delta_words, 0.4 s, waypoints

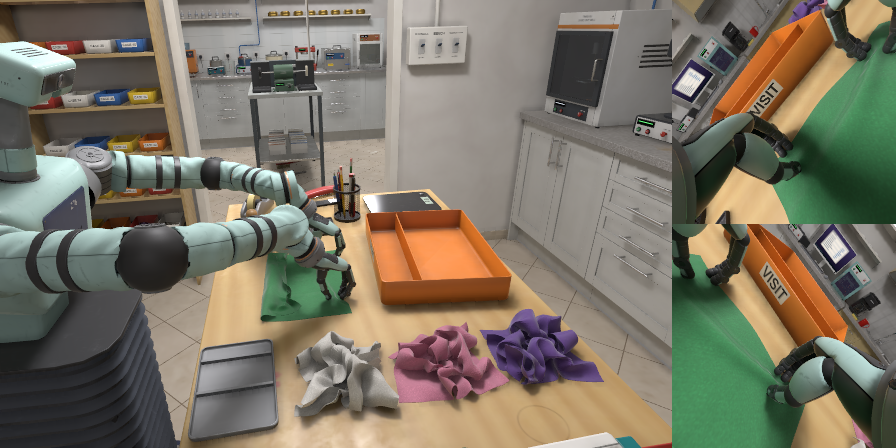R -17 526 794, 0 100 0, 95 0 30, 14, tips 13 26 104, 18 53 105, 4 53 105. L -35 526 963, 0 100 0, -100 0 4, 16, tips 13 -25 104, 18 -54 105, 4 -54 105. Base. Camera 1448, -1 41 91, 100 3 0

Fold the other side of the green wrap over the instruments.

R left 5 down 2 near 3 tipaway 0 close 13t500506500i500492500m500492500 L left 5 down 1 tipaway 0 close 11t500496500i500507500m500507500 B500500500
